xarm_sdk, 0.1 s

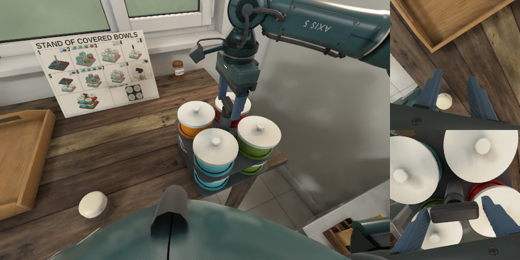R 427 -132 223, 0 0 -100, 99 17 0, 76. L 373 430 247, 0 0 -100, 87 -48 0, 36. Base. Camera 108 -9 487, 67 -7 -74, -11 -99 0
right.set_servo_cartesian([427.1, -132.4, 223.2, 180.0, 0.1, 99.6])
right.set_gripper_position(588)
left.set_servo_cartesian([373.1, 429.5, 247.3, 180.0, 0.0, 61.0])
left.set_gripper_position(281)
base.move(0.0, 0.0, 0.0)

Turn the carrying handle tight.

right.set_servo_cartesian([427.1, -132.4, 222.2, 180.0, 0.1, 99.6])
right.set_gripper_position(431)
